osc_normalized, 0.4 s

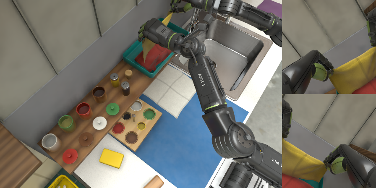R 771 -82 422, 60 10 -79, 80 0 60, 0, tips 14 38 124, 25 45 124, 5 48 126, -12 47 121, -28 49 109. L 770 100 426, 61 -9 -79, -79 0 -61, 0, tips 16 -35 124, 22 -48 125, 4 -47 125, -12 -47 122, -28 -49 109. Base. Camera 428 584 1038, 29 -38 -88, -79 -61 0

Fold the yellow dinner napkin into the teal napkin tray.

[0.166, -0.001, -0.016, -0.006, -0.081, 0.004, 1.00, 0.000, 0.000, 0.000, 0.000, 0.000, 0.000, 0.000, 0.000, 0.000, 0.000, 0.000, 0.000, 0.000, 0.000, 0.000, 0.169, 0.002, -0.017, -0.005, -0.083, 0.011, 1.00, 0.000, 0.000, 0.000, 0.000, 0.000, 0.000, 0.000, 0.000, 0.000, 0.000, 0.000, 0.000, 0.000, 0.000, 0.000, 0.000, 0.000, 0.000]
